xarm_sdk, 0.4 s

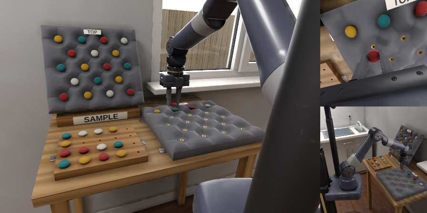R 570 200 76, 0 0 -100, 36 -93 0, 28. Base. Camera -195 273 359, 93 -2 -37, -1 -100 5
arm.set_servo_cartesian([570.2, 200.0, 75.9, -179.7, 0.0, 21.4])
arm.set_gripper_position(219)
base.move(0.0, 0.0, 0.0)

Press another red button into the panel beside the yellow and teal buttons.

arm.set_servo_cartesian([570.4, 200.2, 53.0, -179.7, -0.1, 21.4])
arm.set_gripper_position(161)
base.move(0.1, -0.1, 0.0)
